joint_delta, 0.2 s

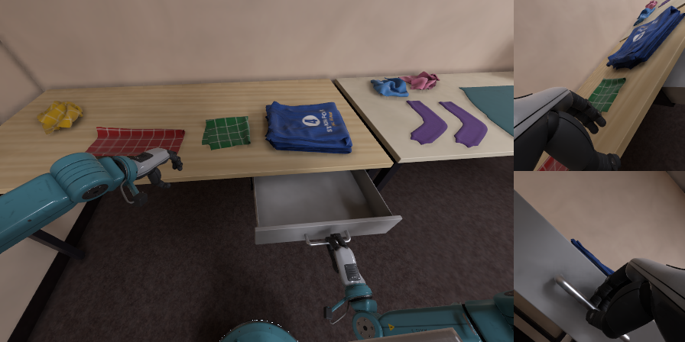R joints 25 49 -98 92 -77 -85 137, 372 -267 696, 77 -1 -64, 64 -1 77, 6, tips 15 40 122, 20 60 125, 4 61 124. L joints 50 56 -53 117 38 -50 35, 539 198 902, 24 -11 -96, -88 40 -26, 43, tips 15 -18 124, 21 -76 126, 4 -76 125. Torso joints 277. Base. Head -6 49. Camera 158 -8 1329, 66 -7 -75, -10 -99 0

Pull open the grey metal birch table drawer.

R497500498501498498500494t502517493i499483493m500493497 L500500500501500500500501t500500500i500501500m500501500 B500500500
